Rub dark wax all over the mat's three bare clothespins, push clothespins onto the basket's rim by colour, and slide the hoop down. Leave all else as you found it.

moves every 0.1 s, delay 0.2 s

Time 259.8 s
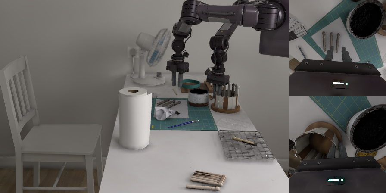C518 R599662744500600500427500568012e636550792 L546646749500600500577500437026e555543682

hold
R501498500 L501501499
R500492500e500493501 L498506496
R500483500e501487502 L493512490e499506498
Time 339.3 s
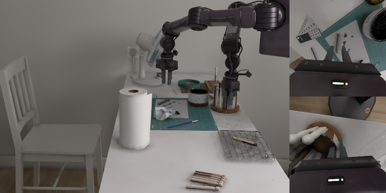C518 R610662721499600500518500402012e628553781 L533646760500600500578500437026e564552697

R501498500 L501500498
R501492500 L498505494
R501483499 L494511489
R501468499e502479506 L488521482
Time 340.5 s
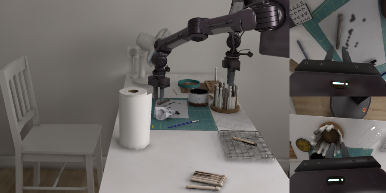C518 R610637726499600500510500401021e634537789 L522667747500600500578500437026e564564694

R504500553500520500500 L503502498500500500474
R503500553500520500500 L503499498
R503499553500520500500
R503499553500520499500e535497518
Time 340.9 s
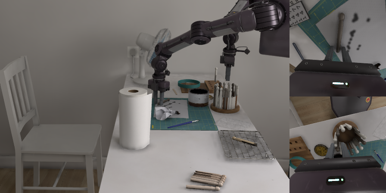C518 R611637749499600500482499402021e649536804 L522671747500600500578500437026e568568697

R503499553500520499500e532497514
R502500553501520500500e530500512
R503500553501520500500e527501509
R503499553500520500500
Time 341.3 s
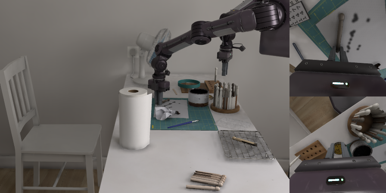C518 R612636770500600499456499410021e666535813 L522671747500600500578500437012e568568697

R502498552500520500500
R503499552501520500500
R503500552501520500500 L502498497
R502499552500520500500 L502493497
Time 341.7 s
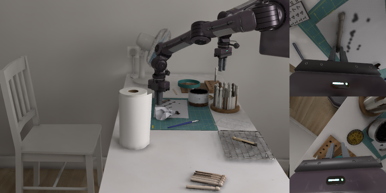C518 R613636797499600499428499431021e678536816 L522671747500600500578500437011e568568697

R502499552500520500500 L502485497
R502499552501520500500e494501499 L502473497
R502498550501520500500 L502463497
R501497543501517500500 L502456496e487470488
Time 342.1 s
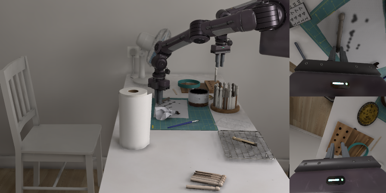C518 R615636821499600499410499457021e683537817 L522668748500600500578500437011e565565695

R502499535500514500500 L502455496
R502499523501509500500 L502463498
R501499512501505500500 L502475498
R500499504 L502487498
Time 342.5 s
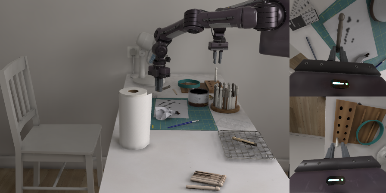C518 R615636841500600499402499482021e680538817 L522650747500600500578500437011e558552687

R500499500 L501495498
hold
hold
hold
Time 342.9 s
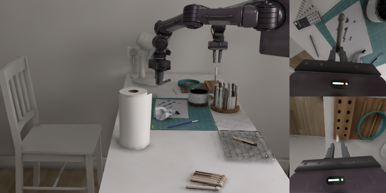C518 R615636845500600500401500487021e679538817 L522643747500600500578500437011e557548686

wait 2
R501498497 L500500497
hold
L501500497
R500499498
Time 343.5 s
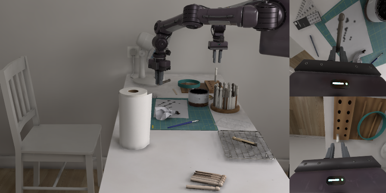C518 R615636845500600500401500487021e680538817 L522644747500600500578500437011e557548686

hold
R500500499
R500506499
R500513499499501500500
R501521499
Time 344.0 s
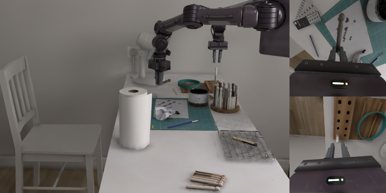C518 R615636844500600500401500487021e679538817 L522644747500600500578500437011e557549685

R500528499
R500535499
R500539498
R501537498
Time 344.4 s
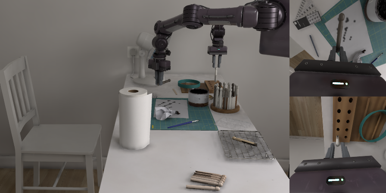C518 R615646845500600499401500488021e677543817 L522644747500600500578500437011e557549685

R501531498
R500521498
R501512498
R501504498
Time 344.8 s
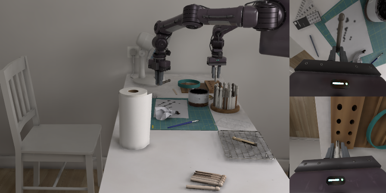C518 R615662845500600499401500487021e672552815 L522644747500600500578500437011e557549685

R502503498500500499479
hold
hold
R502503499
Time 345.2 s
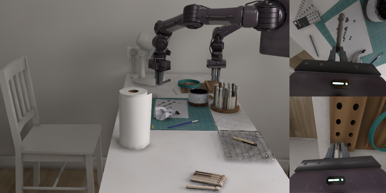C518 R615665844499600499401499488021e670554814 L522643747500600500578500437011e557549686

hold
hold
R501501499
R501494499
R501483499
